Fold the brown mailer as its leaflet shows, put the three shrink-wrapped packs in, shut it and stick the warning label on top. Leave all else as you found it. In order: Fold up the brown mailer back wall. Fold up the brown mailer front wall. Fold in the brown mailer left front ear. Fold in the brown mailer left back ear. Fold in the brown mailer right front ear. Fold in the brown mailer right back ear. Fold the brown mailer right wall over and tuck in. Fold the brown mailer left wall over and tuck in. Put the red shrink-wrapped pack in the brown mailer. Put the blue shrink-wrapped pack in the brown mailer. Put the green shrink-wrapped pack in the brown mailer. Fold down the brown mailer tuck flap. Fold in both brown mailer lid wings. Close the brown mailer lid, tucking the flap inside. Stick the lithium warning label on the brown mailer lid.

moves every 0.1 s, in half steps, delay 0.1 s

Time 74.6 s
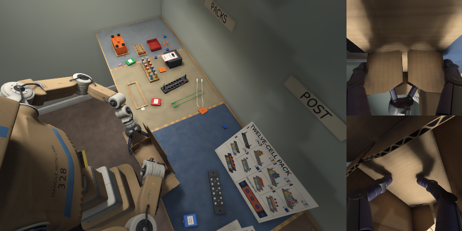C560 R481750311501595532400500502045t500470646i500531646e479669236 L462747337540570440583501556126t500578645i500425646e386679397

hold
Rt500498501 L499492494i500502501
Ri500501503 Lt500497501
Rt500497502
L501498494500502498500
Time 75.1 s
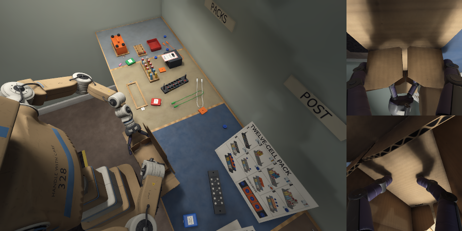C560 R481750311501595532400500502045t500469646i500531646e479669236 L462746337539570440583501556126t500578644i500424646e386678398

L501502494496502499500
Rt500497501 L499508494493500498500
L499514494489500498500
Rt500497500 L499518494489500498500
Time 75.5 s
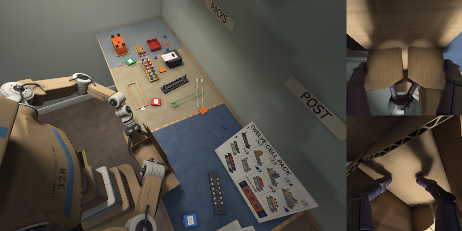C560 R481750311501595532400500502045t500469647i500530647e479669236 L462746337540568438583501555126t500579644i500424646e385679397

L499514494491500498500
R498514492498504499500i500503502 L497512495491500498500
R498502492498514499500
R499484494498520499500
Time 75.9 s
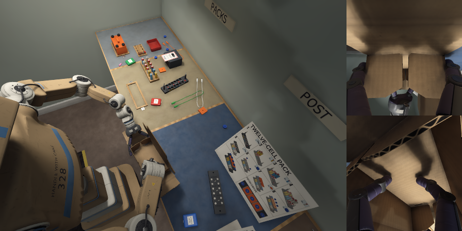C560 R481750311501595532400500503045t500468646i500530647e479669236 L462749337542562433583504556126t500579644i500424646e384682396

R499458494501516498500i500503501
R497430497506508499500t500502499i500500499
R495402495512500499500i500499498
R499388486518492498500i500499499e530444454
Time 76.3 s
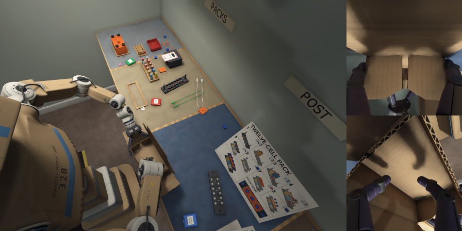C560 R481742310505594533401500514049t500467646i500533648e480667234 L462750336542561433583504555126t500579644i500423645e384682396

R510392465522484499500i500499499e530444419 L500500498500504502500
R520404440527482500500e518462380 L502500500500506502500
R529430417531484499500e497488351 L506500501500508500500
R533454397533490498500e470508332 L509498502500508500500
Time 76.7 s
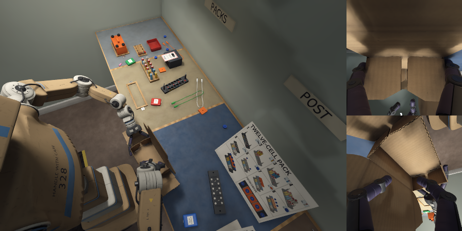C560 R483719304503588548400500505046t500468646i500531647e486657218 L462750337540561432584505554126t500578644i500423645e385681396

R529474384534500498500 L509498504500508500500
R520488380533508500500 L509498504500510500500
R508496397531514501500 L507498502500510500500
R497504418530522503500 L507498504500508500500
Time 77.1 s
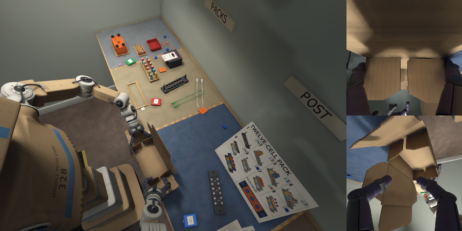C560 R489713281503574567400500505046t500468646i500531646e475658181 L464750337535561429588505548126t500578644i500422645e390680394

R486514435527536508500 L505498505500506500500
R479524447524546513500 L503496505
R475530455525552517500 L500496502500502500500
R478534460525556519500
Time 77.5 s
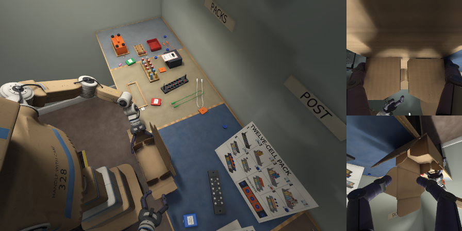C560 R489715268515562577403494524046t500468646i500531646e459654162 L466750338532561428590505544126t500578644i500422645e394678392

R483538465529554518500 L498498500
R489542472530548515500
R493552473535548516500
R494558477537546516500
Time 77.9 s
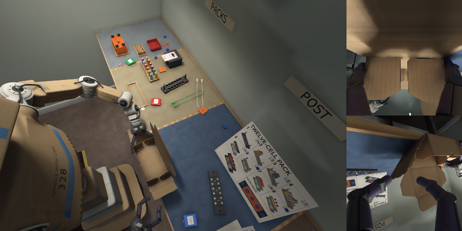C560 R485724258540550577424470558046t500468646i500531646e452658158 L466750338532561428590505544126t500578644i500422645e395678392

R496558483534544514500e472586527
R498552490534544512500
R503538505531542511500
R511526518529538509500
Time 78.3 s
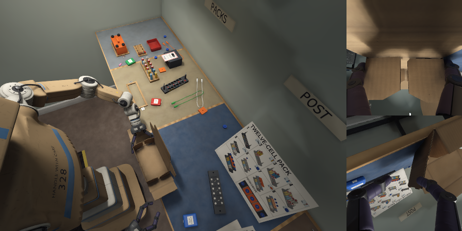C560 R485737254560536572451446568046t500468646i500531646e445675162 L466750338532561428590505544126t500578644i500422645e395678392

R519518528524534506500
R522510530517526504500
R512504518511514503500
hold
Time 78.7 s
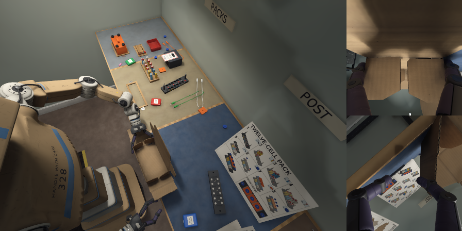C560 R490741258574528561471431566046t500468646i500531646e439690172 L466750338532561428590505544126t500578644i500422645e395678392

R498496500
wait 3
R499498502
hold
hold
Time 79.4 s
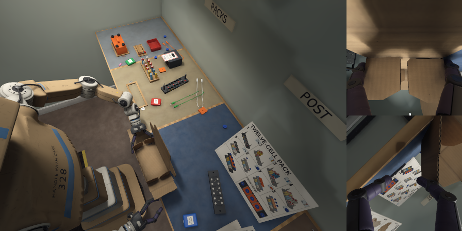C560 R490742259575528560473429566046t500468646i500531646e438691173 L466750338532561428590505544126t500578644i500422645e395678392

R498492507
R497486513500500502500 Lt500499501i500502501
R498484517501500504500 Lt500501500i500499500
R496484517501500506500 Lt500502498i500497498
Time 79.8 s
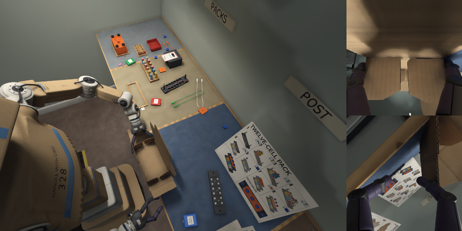C560 R490740261574528560474429565046t500468646i500531646e439691173 L466750338532561428590505544126t500579644i500422645e395678392

R496484517 Lt500503498i500497498
R497486513501500504500 Lt500502498i500498498
R498492507 Lt500501499
hold
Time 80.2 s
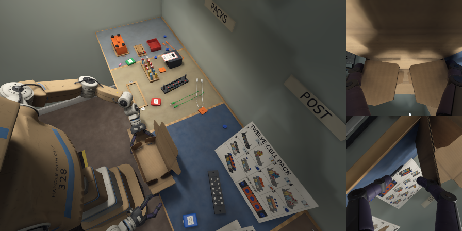C560 R490738264573530561476428565046t500468646i500531646e440691174 L466750338532561428590505544126t500583641i500417642e395678392

hold
Lt500496502i500505502
Lt500490505i500514506
Lt500485506i500523508
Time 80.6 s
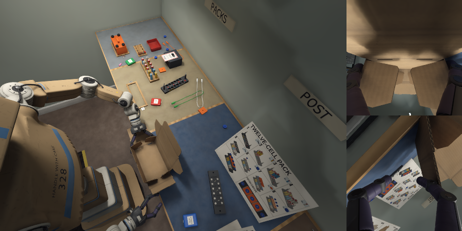C560 R490738264573530561476428565046t500468646i500531646e440691174 L466750338532561428590505544126t500582641i500418642e395678392

Lt500483506i500527508
Lt500486505i500522506
Li500515505
Lt500492504i500509504
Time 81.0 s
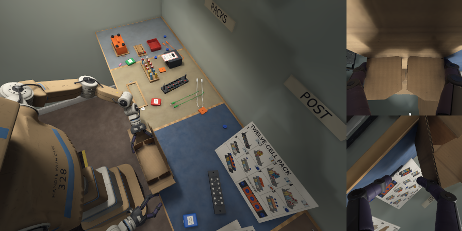C560 R490738264573531561476428565046t500468646i500531646e440691174 L466750338532561428590504544126t500575645i500427646e395678392

Lt500494503i500506503
Lt500496502i500505503
Lt500507496i500494497
Lt500508496i500492496
Lt500508495i500491494
Lt500503499i500494496
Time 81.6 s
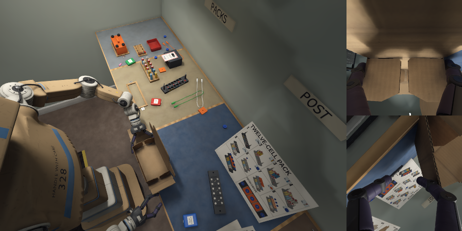C560 R490738264573531561476428565046t500468646i500531646e440691174 L466750338532561428590504544126t500582642i500420644e395678392

Lt500497502i500499499
Lt500494504i500506503
Lt500493504i500513507
Lt500494503i500514507
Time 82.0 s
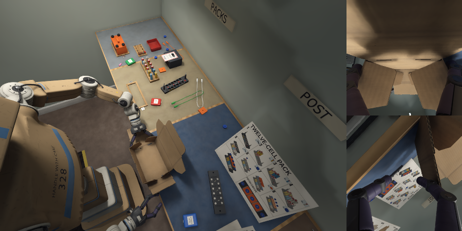C560 R490738264573531561476428565046t500468646i500531646e440691174 L466750338532561428590505544126t500583642i500415640e395678392

Li500511506
Li499507503
Li499505502
Li499505502
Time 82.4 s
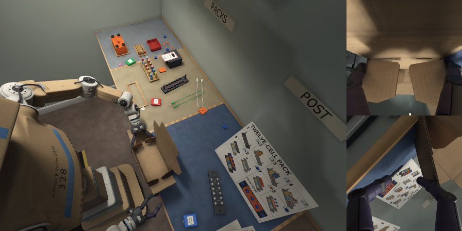C560 R490738264573531561476428565046t500468646i500531646e440691174 L466750338532561428590505544126t500581643i500421644e395678392

hold
R495492505
R494480516501498504500
R492472527500496508500
R492470535498494509500
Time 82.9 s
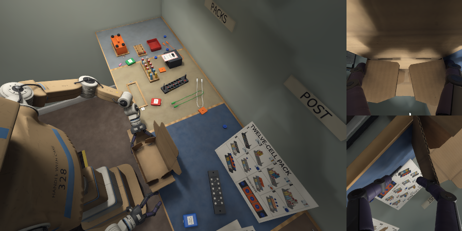C560 R489736266572532561477427564046t500468646i500531646e440691174 L466750338532561428590505544126t500581643i500421644e395678392

R491472539498496511500
R490478542497500515500
R490484544497506515500
R490490546496512515500e501536555
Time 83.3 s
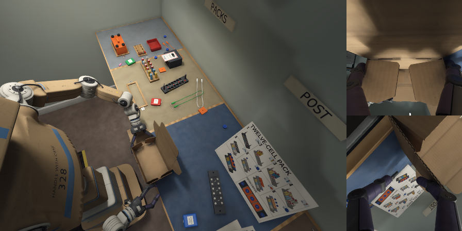C560 R487731275568540562484426566046t500468646i500531646e442692177 L466750338532561428590505544126t500581643i500421644e395678392

R490492546491512514500e498542568
R492496545486508512500
R496500544481506507500
R498504542476504504500
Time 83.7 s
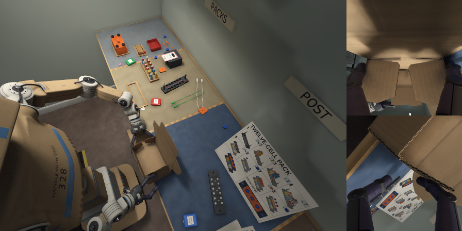C560 R486731284568550553495431572045t500468646i500530646e441700190 L466750338532561428590505544126t500581643i500421644e395678392

R499508539474502502500i500501501
R503508536472498503500
R507510529469494501500i500504501e490514579
R512510524467488500500i500505501e493508565
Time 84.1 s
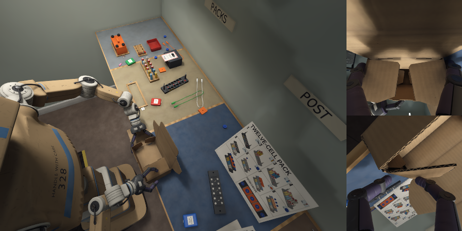C560 R487733292567561543496445584043t500468646i500528646e438707208 L466750339532561428590504544126t500581643i500421644e395678392

R510510516469484499500
R509510510472482496500
R508510506476482494500
R505512505475480492500
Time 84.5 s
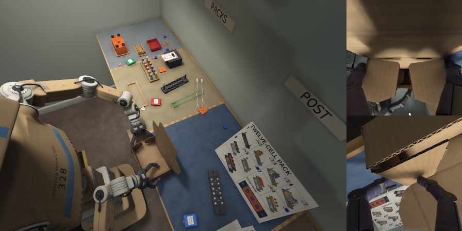C560 R489735296564568537484465592047t500468646i500532647e439707218 L466750339532561428590504544126t500581643i500422644e395678392

R505514503477478491500i500501501
R506514501477476491500
R508514500477476489500i500499501
R511518502476474487500i500498500
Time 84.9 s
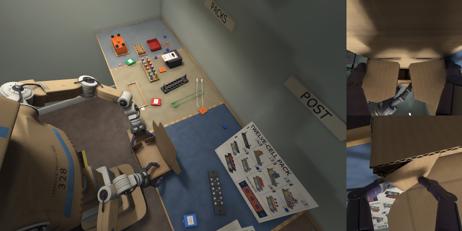C560 R490738297562569536467482593049t500468646i500534647e442706218 L466750339532561428590504544126t500581643i500422644e395678392

R509520502479478489500i500497500
R506520499485482489500
R503520495491488490500i500497499
R500524492496494493500i500496499
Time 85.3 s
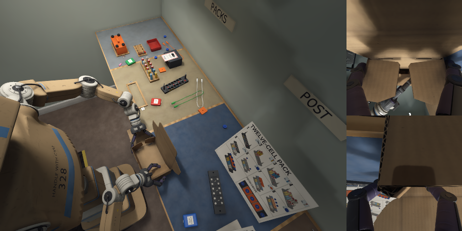C560 R492743298563569536452498588048t500468646i500533647e444705215 L466750339532561428590504544126t500581643i500422644e395678392

R498520492499496494500
R498510492
Ri500497500
hold
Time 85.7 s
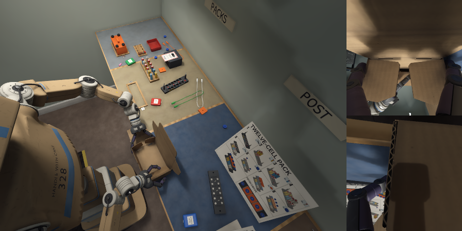C560 R492746297565567537450500587047t500468646i500532647e442706213 L466750338532561428590504544126t500581643i500422644e395678392

Ri500496500
R499502494t500504500i500499500 Lt500492503i500508503
R500504492498500499500 Lt500486505i500517506
R502506491497500497500t500504500i500499500 Lt500480506i500528507
R503508489497500495500t500504500i500499500 Lt500483506
R503508489495500495500t500504500i500499500 Lt500484505
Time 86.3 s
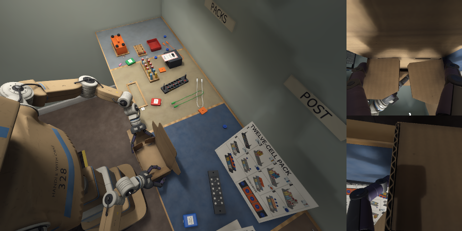C560 R493746297565566537450502586045t500472646i500534647e442705213 L466750339532561428590505544126t500576645i500425645e395678392

R503508489t500504500i500499500 Lt500489504i500517505
R504508491t500504500i500499500 Lt500491503i500512504
R502506491498502499500t500504500i500499500 Lt500494502i500508503
Rt500504500i500500501 L498496499t500495502i500506502
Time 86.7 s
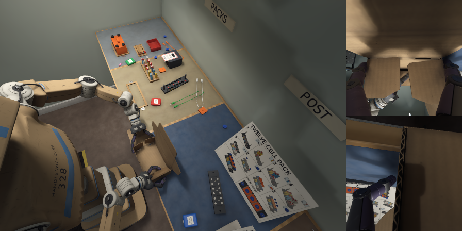C560 R493747296566566536449504586044t500477646i500537646e443705212 L466750339532561428590505544126t500577645i500425645e395678392

Rt500504500 Lt500496502i500504502
Rt500504500i500499500 Lt500497501i500503501
Rt500504501i500500499 Lt500494503i500507503
R501502496500500498500t500504501
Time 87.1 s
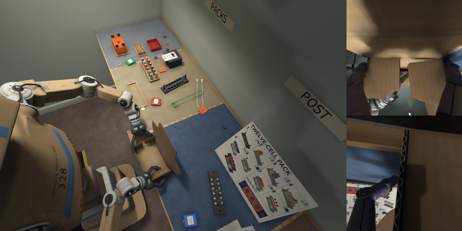C560 R494748295567566535450505586042t500482646i500541647e443705213 L466750339532561428590505544126t500578644i500424645e395678392

Rt500505500i500499500 Lt500495502
Rt500501499i500499500 Lt500494502i500509503
Rt500505498i500489500 Lt500490504i500515505
Rt500511495i500480498 Lt500490504i500516505
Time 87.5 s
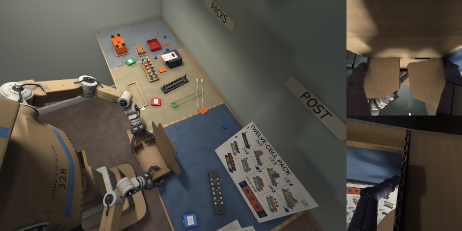C560 R494748295566566535449506586041t500486646i500544646e443705213 L466750339532561428590505544126t500577644i500424645e395678392

Rt500515493i500473496 L499496496t500488504i500518505
Ri500477496 Lt500489504
Rt500517493i500479495
Lt500490504i500515505
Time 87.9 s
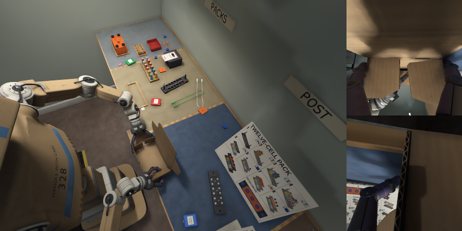C560 R494748295566567534450506586031t500488645i500536646e443705213 L466750339532561428590505544126t500576645i500425645e395678392

Lt500493503i500510504
Rt500518491i500476494 Lt500496502i500506503
Rt500528484i500461485 Li500507503
Rt500532479i500453479 Lt500497501i500506502
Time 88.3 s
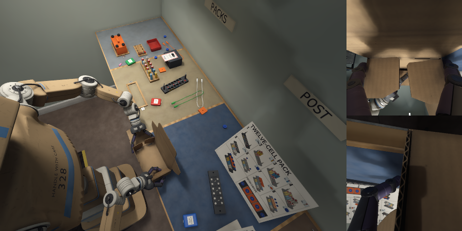C560 R494748295566567534450506586029t500489645i500535646e443705213 L466750339532561428590505544126t500577645i500423645e395678392

R498498500t500534478i500453478 Li500506502
R498496500i500454479 Lt500497501i500505502
R498494500i500455479 Lt500495502i500510504
R496492501 Lt500491503i500517505
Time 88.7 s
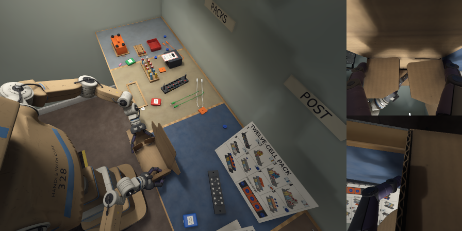C560 R494748295567567533450506587024t500491645i500532646e443705213 L466750339532561428590505544126t500577645i500423645e395678392

R496490501 Lt500488504i500521506
R496490501 Lt500489504i500519506
R496490501 Lt500491504i500516505
Lt500494503i500511504
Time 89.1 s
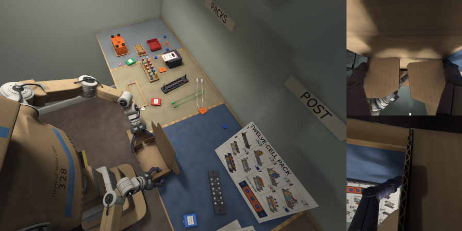C560 R494747295567566534450506586024t500491645i500532646e443705213 L466750339532561428590504544126t500576645i500424645e394678392

Lt500496502i500508503
Li500507502
Lt500493503i500512504
Lt500492503i500514505
Lt500488504i500520506
Lt500485505i500524507
R496498501 Lt500487504i500523506
R496500501 Li500521506
R494500501 Lt500488504
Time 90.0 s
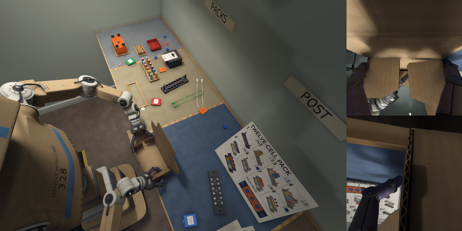C560 R494747295567566534450506586024t500491645i500532646e443705213 L466750339532561428590504544126t500576645i500425645e394678392

R496500501t500532480 Lt500492503i500515505
R496500501 Lt500495502i500511504
Lt500497502i500508503
R496498501 Lt500498501i500506502
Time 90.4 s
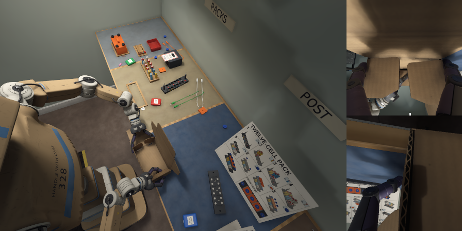C560 R494748295567566534450506586024t500492645i500532646e443705213 L466750339532561428590504544126t500576645i500424645e395678392

R496496501 Lt500498501i500504502
R496494501 Lt500496501i500506502
R497492503 Lt500493503i500513505
R497490503 Lt500491504i500518506
Lt500494502i500512504
R496492501 Lt500492503i500515505
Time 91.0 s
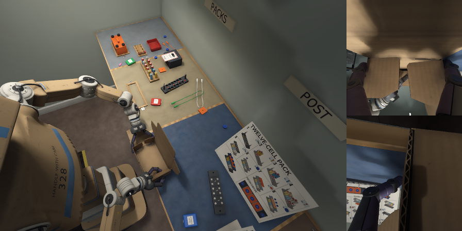C560 R494747295567566534450506586024t500492645i500532646e443705213 L466750339532561428590504544126t500577645i500424645e395678392

R496492501 Li500514505
Lt500494503i500512504
Lt500496502i500509503
Lt500497501i500506502
Lt500496502i500508503
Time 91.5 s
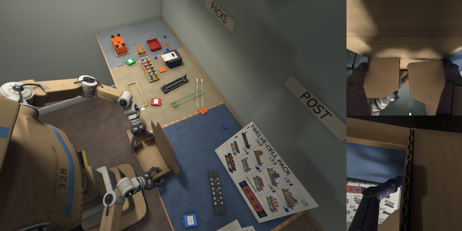C560 R494747295567566534450506586023t500492645i500532646e443705213 L466750339532561428590504544126t500577644i500424645e395678392

R494496501 Lt500493502i500512504
R494498501 Lt500490503i500517505
R497500503 Lt500490504i500518506
R497502503 Lt500494503i500513505
Lt500496502i500509503
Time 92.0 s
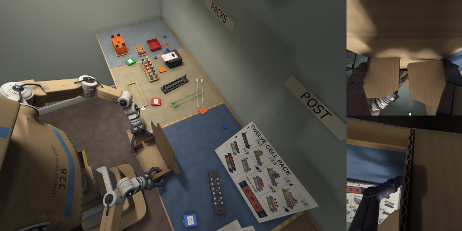C560 R494748295567566534450506586023t500492645i500532646e443705213 L466750339532561428590504544126t500576645i500424645e395678392

R494500501 Lt500497501i500507502
hold
R494498501 Lt500497501i500506502
R494496501 Lt500494503i500511504
R494494501t500531480i500454478 Lt500491504i500516506
R496492501 Lt500490504i500517506
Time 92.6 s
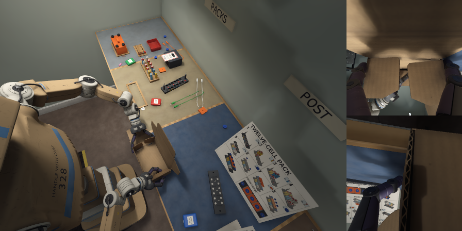C560 R494748295567566534450506586023t500492645i500532646e443705213 L466750339532561428590505544126t500577644i500424645e395678392

Lt500486505i500524507
R497490503 Lt500487504i500523506
Lt500489504i500520506
Lt500491503i500518505
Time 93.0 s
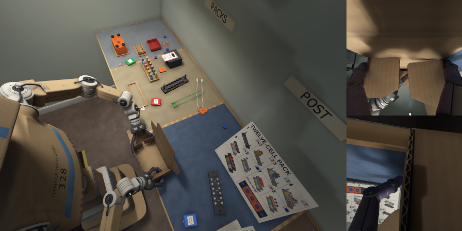C560 R494747295567566534450506586023t500492645i500532646e443705213 L466750339532561428590504544126t500576645i500425646e395678392

Lt500494502i500513504
Lt500496501i500509503
Lt500497501i500507502
Lt500498501i500504502
R496496501 Lt500499501i500503501
R496498501 Lt500497502i500507503
R496500501 Li500506503
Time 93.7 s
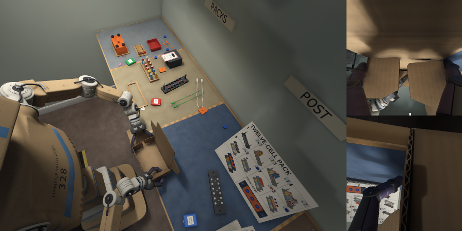C560 R494747295567566534450506586023t500492645i500532646e443705213 L466750339532561428590504544126t500578644i500423645e395678392

R496502501 Lt500494503i500510504
Lt500489504i500518506
R494502501 Lt500489504i500520506
R496500501 Lt500491503i500516505
Lt500493502i500514504
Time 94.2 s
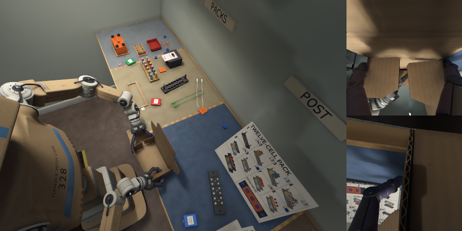C560 R494748295567566534450506586023t500492645i500532646e443705213 L466750339532561428590505544126t500576645i500424645e395678392

R496496501 Lt500494502i500513504
R494494501 Lt500495502i500511504
R496492501 Lt500497502i500508503
R496492501 Lt500498501i500507502
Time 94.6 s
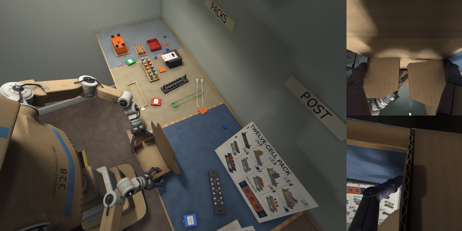C560 R494748295567566534450506586023t500492645i500532646e443705213 L466750339532561428590505544126t500577645i500424645e395678392

R496492501 Li500506502
R496492501 Lt500495502i500509504
R496492501 Lt500490504i500517506
Lt500484505i500527507
